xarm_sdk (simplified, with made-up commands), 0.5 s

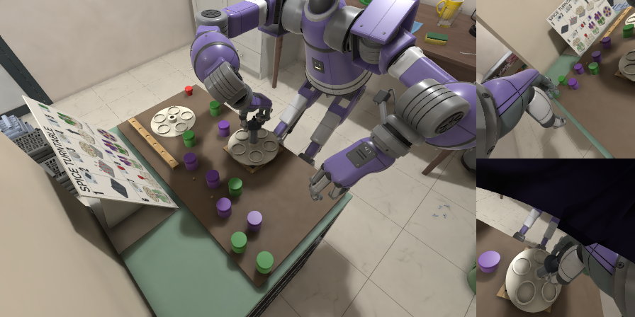R 454 61 140, 1 0 -100, -100 10 -1, 41, tips 15 18 124, 24 74 125, 6 74 125, -10 41 64. L 526 360 204, 0 0 -100, -92 38 0, 49, tips 15 -14 124, 24 -79 125, 6 -79 125, -10 -40 66. Base. Camera 845 431 652, -41 -47 -79, -73 68 -3
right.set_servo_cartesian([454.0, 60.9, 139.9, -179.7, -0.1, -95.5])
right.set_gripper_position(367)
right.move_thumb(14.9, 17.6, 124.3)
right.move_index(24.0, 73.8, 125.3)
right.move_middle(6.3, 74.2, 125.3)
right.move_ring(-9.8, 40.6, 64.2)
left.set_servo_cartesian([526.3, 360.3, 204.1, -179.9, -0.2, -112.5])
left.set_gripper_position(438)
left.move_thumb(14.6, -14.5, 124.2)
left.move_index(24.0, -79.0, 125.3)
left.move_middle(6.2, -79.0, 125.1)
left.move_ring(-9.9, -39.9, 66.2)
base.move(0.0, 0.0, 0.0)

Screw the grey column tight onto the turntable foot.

right.set_servo_cartesian([453.9, 59.9, 139.4, -179.7, 0.0, -156.9])
right.set_gripper_position(228)
right.move_thumb(16.6, 36.7, 120.6)
right.move_index(23.0, 63.8, 123.3)
right.move_middle(6.3, 63.2, 122.3)
right.move_ring(-9.8, 40.6, 58.5)
left.set_servo_cartesian([526.3, 360.0, 204.0, -179.9, -0.1, -112.5])
left.set_gripper_position(435)
left.move_thumb(14.7, -14.4, 124.2)
left.move_index(24.0, -79.1, 125.3)
left.move_middle(6.1, -79.1, 125.0)
left.move_ring(-9.7, -40.2, 65.7)
base.move(-0.2, 0.2, 0.0)
